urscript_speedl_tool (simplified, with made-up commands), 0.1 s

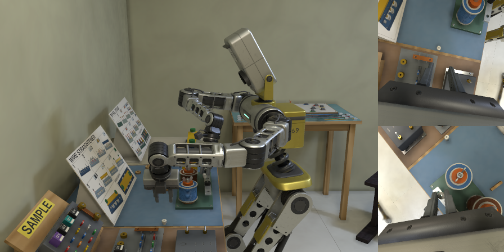R 51 599 1403, -20 91 -37, -88 0 48, 17. L -97 586 1158, 2 91 42, 100 0 -4, 35. Base. Camera 733, -1 28 96, 100 2 0

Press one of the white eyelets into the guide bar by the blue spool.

right: speedl(in_tool([-0.042, -0.027, 0.116, 0.15, 0.00, -0.25]), a=5)
right: rq_move(234)
left: speedl(in_tool([0.000, 0.000, 0.000, 0.00, 0.00, 0.00]), a=5)
left: rq_move(174)
set_base([0.000, 0.000, 0.00])
